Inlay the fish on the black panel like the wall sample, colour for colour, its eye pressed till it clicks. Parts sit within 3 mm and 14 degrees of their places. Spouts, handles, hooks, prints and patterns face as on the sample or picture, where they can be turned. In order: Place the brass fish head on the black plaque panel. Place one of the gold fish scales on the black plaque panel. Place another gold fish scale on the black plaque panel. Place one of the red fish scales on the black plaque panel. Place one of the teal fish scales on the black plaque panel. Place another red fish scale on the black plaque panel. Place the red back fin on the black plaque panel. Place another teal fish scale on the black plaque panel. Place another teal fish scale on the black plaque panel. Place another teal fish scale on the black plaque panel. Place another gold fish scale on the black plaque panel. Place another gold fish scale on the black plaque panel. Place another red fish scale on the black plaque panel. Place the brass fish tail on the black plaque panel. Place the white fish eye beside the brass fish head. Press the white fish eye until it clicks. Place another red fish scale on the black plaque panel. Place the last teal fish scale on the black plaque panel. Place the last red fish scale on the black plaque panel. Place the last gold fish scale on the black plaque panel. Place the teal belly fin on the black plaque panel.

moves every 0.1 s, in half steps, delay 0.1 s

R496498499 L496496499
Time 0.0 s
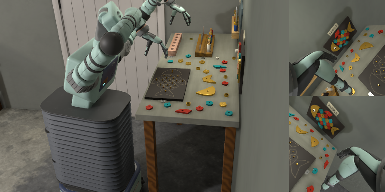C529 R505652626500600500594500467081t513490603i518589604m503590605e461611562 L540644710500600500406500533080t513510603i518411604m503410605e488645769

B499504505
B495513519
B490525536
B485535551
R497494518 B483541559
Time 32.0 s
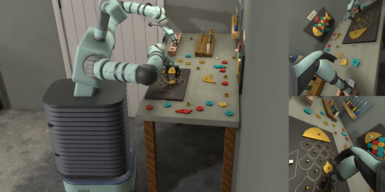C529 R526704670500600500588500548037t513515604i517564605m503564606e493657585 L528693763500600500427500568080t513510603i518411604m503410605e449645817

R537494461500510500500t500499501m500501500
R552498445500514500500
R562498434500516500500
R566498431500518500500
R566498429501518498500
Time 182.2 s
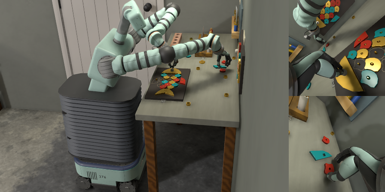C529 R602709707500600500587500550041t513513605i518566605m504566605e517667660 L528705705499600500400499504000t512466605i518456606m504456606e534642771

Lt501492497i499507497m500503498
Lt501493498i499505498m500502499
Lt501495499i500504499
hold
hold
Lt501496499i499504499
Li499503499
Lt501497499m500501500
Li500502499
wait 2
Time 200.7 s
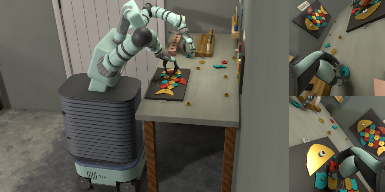C529 R525707693500600500600500495029t512518605i517559605m503561605e489630627 L558710766499600500440499580041t512488604i518434605m503434605e496661840

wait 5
R499498497
R501498498
hold
hold
hold
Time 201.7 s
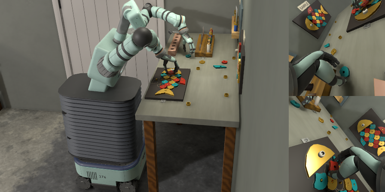C529 R525707693500600500600500495029t512518605i517559605m503561605e489630627 L558710766499600500440499580041t512488604i518434605m503434605e496661840

R497502501500494500500 L497506497500502500500
R497508501500490500500 L498516495499504497500
R498510499 L498518495
R498506499 L499518497t501497500i500503500m500502500
R498502499 L498516499t501495500i500505500m500505500
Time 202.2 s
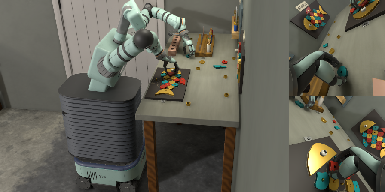C529 R525709693500600500600500500029t512518605i517559605m503561605e490631627 L558714766500600500441500581041t512488604i518434605m503434605e497661840

Rt500507498i500496499m501497499 L496510499t500495500
Rt500502500i500499500m500499500 Lt500496500i500505500m500505500
R496498499t500499500i500501500m500501500 L498500499t500496500m500504500
Rt500499500i500502500 Lt500496500
Rt500499500i500502500m500502500 Lt501496500m501500500
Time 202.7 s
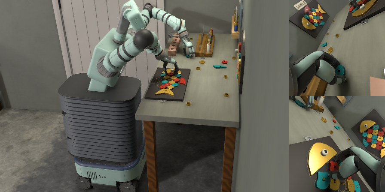C529 R525710693500600500600500500032t512517605i518560605m503562605e491632627 L558716766500600500441500581032t512485605i518440605m503440605e497662840

Rt500498500i500503500m500503500 Lt501492499i499504499m500501500
Rt500497500i500503500 Lt501490498i499505499m500501499
Ri500503500 Lm500502499
Rt501498500 L499500497500500500500t501489498i500506499m500504499
Rt501499500
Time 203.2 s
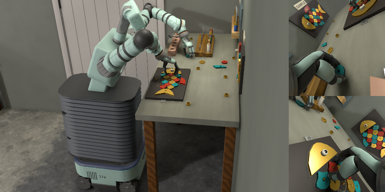C529 R525710693500600500600500500038t512514605i518564605m503565605e491632627 L558716766500600500441500581030t513483604i518441605m503440605e497662840

L498500499
R499492497 Lt500490498
R499486497
R498476488500498500500
R499470476500496500500t500498500i500503500m500503500
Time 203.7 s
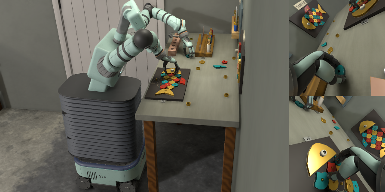C529 R525708692500600500600500500039t513514605i518565605m503565605e490631626 L558716766500600500441500581029t513483604i518441605m503441605e497662840

R501466453500492500500t500497500
R501462432500490500500i500503500 L498498499
R502464413500486500500 L498492499
R502470402500482500500 L498484499
R503482400500482500500 L498474499t500493499i500504499m500502499
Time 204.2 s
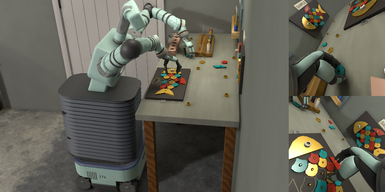C529 R526699675500600500599500510044t512511605i518568605m503568605e476636608 L558715766500600500441500581029t512483604i518441605m503441605e497662840

R503492400498482499500 L497468497
R503496400498480499500 L495464491
R503498400498480499500 L490462481t500492499m500503499
R503498400498482499500 L483460466500498500500t500491498i499505499
R503498400498482499500 L477464450t500490498i499506499
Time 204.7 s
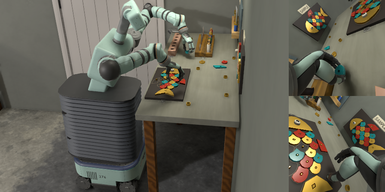C529 R527698648500600501596500528044t512511605i518568605m503568605e452652591 L557707762500600500441500581029t512483604i518441605m503440605e498661840

R503498400497480501500 L470478430500498500500m501504499
R502498402497482501500 L465490415500496500500
R503498411498484499500 L463496408500496500500e578514454
R501496425498488499500 L461498407500496500500
R501496449498492499500 L459496408
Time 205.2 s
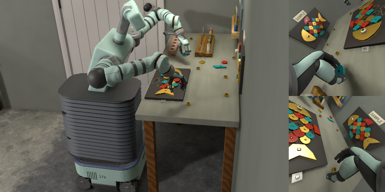C529 R528698621500600500590500543045t512511605i518568605m503568605e439659588 L548703741500600501439500579029t512483604i518441605m504440605e512664832

R499498470498494499500 L459496408498496499500
R499496487 L459498408
R499496497 L459498408497496501500
L460496411497496501500
L460496411498496499500
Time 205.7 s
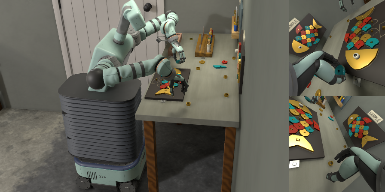C529 R529698615500600500589500546045t512511605i518568605m503568605e437660588 L537703715500600500436500577029t512483604i518441605m504440605e533665810

L461496409500496500500
L461496409500496500500
L461496409498496499500
L461498414497496501500
L466508429
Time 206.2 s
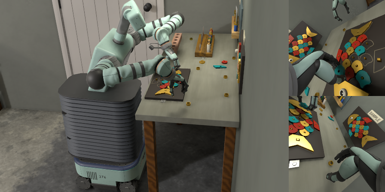C529 R529698615500600500589500546045t512511605i518568605m503568605e437660588 L527703690500600501433499574029t512483604i518441605m504440605e541658778

L474514445497498501500
L484514464
L489512479
Lt502491499m500504499
L497500501
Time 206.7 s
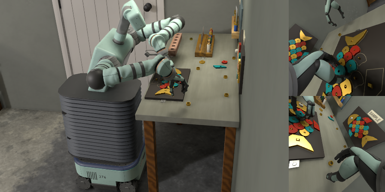C529 R529698615500600500589500546045t512511605i518568605m503568605e438660588 L521707677500600500432499573029t512483604i518441605m504440605e540658761

hold
hold
L499496502
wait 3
Lt500490498
R499496504 L499496504
R500494506
L499496504
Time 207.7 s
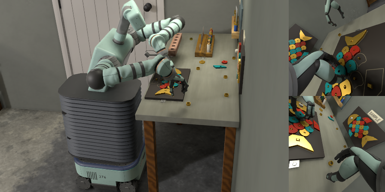C529 R529698615500600500589500546045t512511605i518568605m503568605e437660588 L521707677500600500432500573029t513483604i518441605m504441605e540659761

hold
L499496504
hold
L499500502
L499504502501504498500
L499506504501506498500
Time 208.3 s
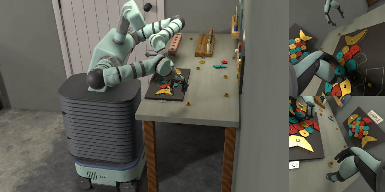C529 R529698615500600500589500546045t512511605i518568605m503568605e438660588 L522708678500600500432500574029t513483604i518441605m504441605e540659761

L499504504
L499502502
L497502501
Lt500495499i500503499m500502499
L499498504t501500500i500501500m500501500
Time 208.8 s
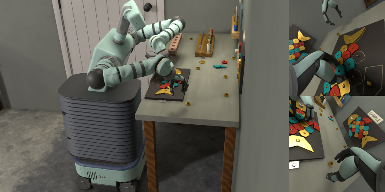C529 R529698615500600500589500546045t512511605i518568605m503568605e438660588 L522710678500600501434500575029t513483604i518441605m504441605e541661761

Lt500501500i500499500m500499500
Lt500501500i500498500m500498500
Lt500502500i500497500m500497500
Lt500503500i500497500m500497500
Lt500502500i500497500m500497500
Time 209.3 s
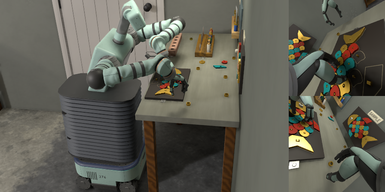C529 R529698615500600500589500546045t512511605i518568605m503568605e438660588 L522710678500600500434500575034t513485605i518438605m503438605e541661762

hold
L497494501
L497488501i500499500
L502480505t500499500
L509474510
L521472517t500501500i500499500m500499500
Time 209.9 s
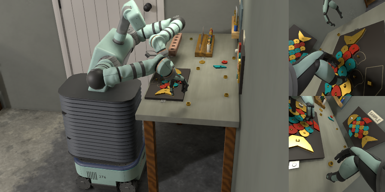C529 R529698615500600500589500546045t512511605i518568605m503568605e438660588 L522708678500600501434500575038t513487605i518436605m503436605e541659762

L535476525501500498500t500501500
L553484536504498495500
L570492547504496495500
L578498552504496495500
L579498555504498495500
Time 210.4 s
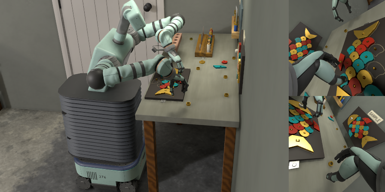C529 R529698615500600500589500546045t512511605i518568605m503568605e438660588 L534703686503600502433500574039t513487605i518435605m503435605e541660773

L579496555504498495500
L580496553505496493500
L580498553505496493500
L580498553504496495500
L580496553504496495500
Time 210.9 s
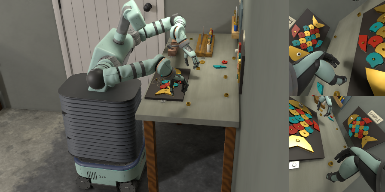C529 R529698615500600500589500546045t512511605i518568605m503568605e438660588 L557703700507600507431500572039t513487605i518435605m503435605e541665789

L580498553504496495500
L579498555504498495500
L578496554504498495500
L580496553502496494500
L580498553501496496500
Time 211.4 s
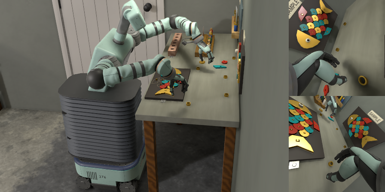C529 R529698616500600500589500546045t512511605i518568605m503568605e438660588 L580703715510599511429500571039t513487605i518435605m503435605e539669798

L580498553501496498500
L580498553
L571508549
L557522540501498498500
L542526529
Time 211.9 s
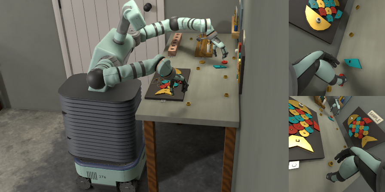C529 R529698616500600500589500546045t512511605i518568605m503568605e438660588 L602704729511599511427500569039t513487605i518435605m503435605e539673800

L525520518500498500500
L513510511
hold
hold
R497498501
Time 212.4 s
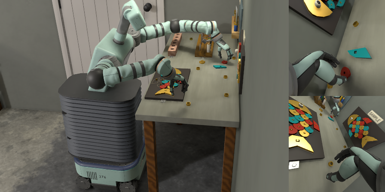C529 R529698616500600500589500546045t512511605i518568605m503568605e438660588 L610710734511599512426500568039t513487605i518435605m503435605e540676799

hold
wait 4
L498496499
hold
hold
hold
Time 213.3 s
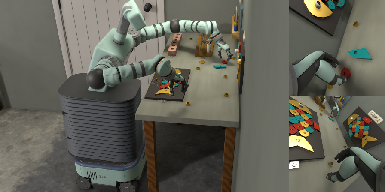C529 R529698615500600500589500546045t512511605i518568605m503568605e438660588 L610709733511599512426500568039t513487605i518435605m503435605e540676799

L496506500
L496516500
L497520501
L499520502t500497500i500503500m500503500
L499516504t500495500i500505500m500505500
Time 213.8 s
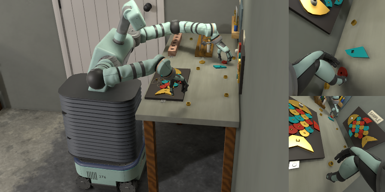C529 R529698616500600500589500546045t512511605i518568605m503568605e438660588 L609714733511599512426500568038t513486605i518435605m503435605e540679800

L499512504t500495500i500505500
Lt500495500i500505500m500505500
L499502502t500498500i500504500m500504500
Lt500497499i500503499m500501499
L499502504500500500500t500493498i500505499m500501499
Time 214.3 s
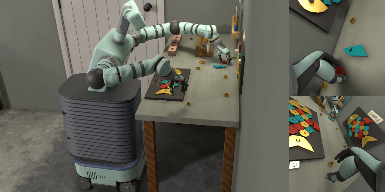C529 R529698615500600500589500546045t512511605i518568605m503568605e438660588 L610715733511599511426500568030t513483605i518440606m503440606e540679800

Lt500490498i500505499m500502499
Li500506499m500504499
Lt500493499
Li499507499m501505499
L497494503t500493499
L497484501
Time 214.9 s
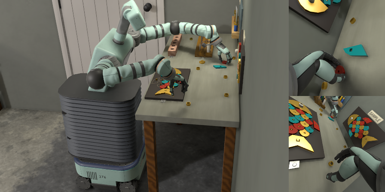C529 R529698615500600500589500546045t512511605i518568605m503568605e438660588 L610716733511599511426501568028t513480604i518441605m503439605e540680800

L499474502t500493499i500504499m500504499
L496466500t500494499i500503500
L486462497500502500500i500501500m500501500
L478460491t500503501i500498501m500499501
L461464480500504500500m500499501
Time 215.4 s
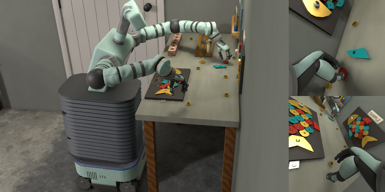C529 R529698616500600500589500546045t512511605i518568605m503568605e437660588 L609709733511599511427500568018t513475603i517445605m504443604e540677800

L467478485
L487490495t500502500
hold
Li500499500
L499494502500498500500t500506500i500493500m500494500
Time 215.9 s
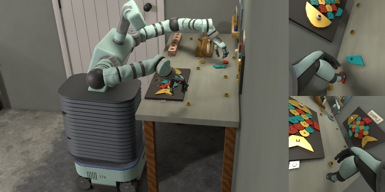C529 R529698615500600500589500546045t512511605i518568605m503568605e438660588 L603705730511599511428500569023t513479604i517443605m504442605e539674800

L501488503500496500500t500508500i500492500m500492500
L505488504500490500500
L509494504500484500500
L516502504500476500500
L519510505500470500500
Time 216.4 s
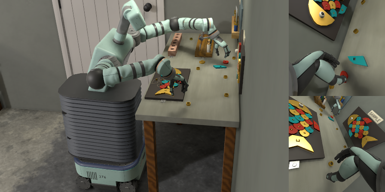C529 R529698616500600500589500546045t512511605i518568605m503568605e438660588 L605703730510599512422500562039t513486604i517435606m504435605e540673798

L517516505500472500500
L516520504500476500500
L511518504499484497500
L506512502501490498500
L501506503500494500500
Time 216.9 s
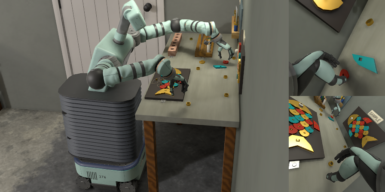C529 R529698615500600500589500546045t512511605i518568605m503568605e437660588 L610709731507599514410500544039t513486604i517435605m504434605e541674794

hold
hold
hold
hold
L502506507500496500500
L506514513500492500500
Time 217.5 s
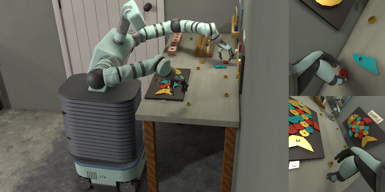C529 R529698615500600500589500546045t512511605i518568605m503568605e437660588 L610710732506599514409500542039t513486604i517435605m504434605e541674794

L504520512
L502520507t500497500i500503500m500503500
L500516504t500494500i500505500m500505500
L499512504i500505500m500505500
Lt500496500i500505500m500505500
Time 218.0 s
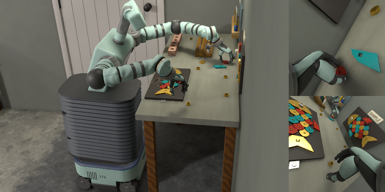C529 R529698616500600500589500546045t512511605i518568605m503568605e437660588 L612715733506599515408500539032t513483604i517438606m504438605e541677795

Lt500501500i500502500m500502500
Lt500497499i500504499
Lt500492499i500506499m500502499
Lt501490499i500507499
Li500507499m500503499
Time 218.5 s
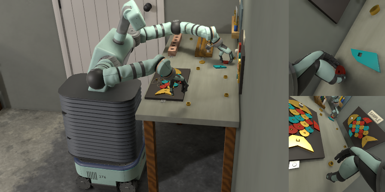C529 R529698615500600500589500546045t512511605i518568605m503568605e438660588 L612715733506599514408500539028t513481604i517440605m504439605e541677795

Li500508498m500504499
Lt500492498m500505499
L497494501
L497484501t500491498
L497474501t500492498i500506499m500503499
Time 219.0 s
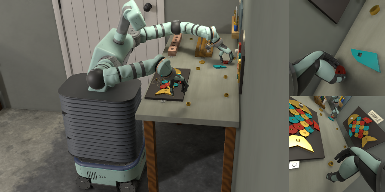C529 R529698615500600500589500546045t512511605i518568605m503568605e438660588 L612715733506599515408500539028t513481604i518441605m503441605e541677795

L495466502t500493499i500504500
L488462497500502500500
L477460489500504500500t500492498i500505499
L459462479500506500500t500491498i500506498
L439464470500510500500t500490498i500507498
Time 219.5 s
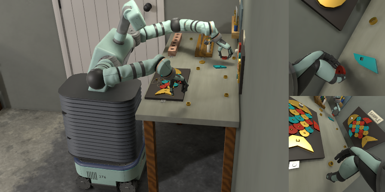C529 R529698616500600500589500546045t512511605i518568605m503568605e437660588 L608706732506599514409500541028t513481604i518441605m503440605e541673795

L421478460500514500500
L410490456500518500500i499506499
L407498453499520502500
L408498451499520502500e500488494
L407498453499518502500
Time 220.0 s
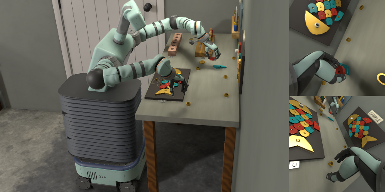C529 R529698616500600500589500546045t512511605i518568605m503568605e438660588 L584703718509599513417500556027t513481604i518441605m503440605e539668797

L405496452499518502500
L405498452499520502500t501494499i500505499m500503500
L406498450499520502500t500506502i501496501m500500501
L425498462500516500500
L462498483i500496501
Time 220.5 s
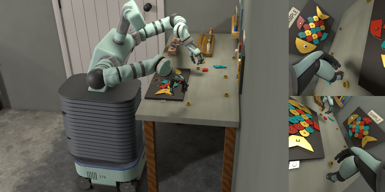C529 R529698615500600500589500546045t512511605i518568605m503568605e438660588 L561703706511599511427501568017t513475604i518445605m503444605e540665793

hold
hold
L499498502500496500500
L501496503500492500500t500506500i500494500m500494500
L503496503500486500500t500507500i500492500m500492500
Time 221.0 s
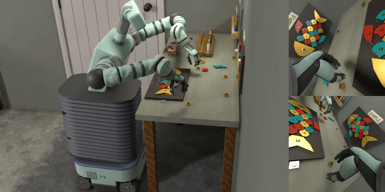C529 R529698615500600500589500546045t512511605i518568605m503568605e438660588 L559703705511599512426500567025t513480605i517442605m503442605e540664790

L507496505500480500500
L509498506500472500500
L511498504500466500500
L513496505500462500500
L512496507500462500500
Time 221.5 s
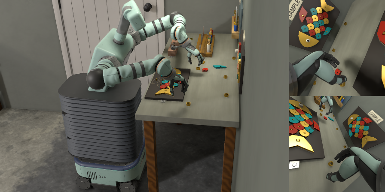C529 R529698615500600500589500546045t512511605i518568605m503568605e438660588 L562703706507599514410500544038t513485605i518435605m503435605e540659785

L514498508498462499500
L512498507501464498500
L512496507501464498500
L513496505500462500500
L513496505500462500500
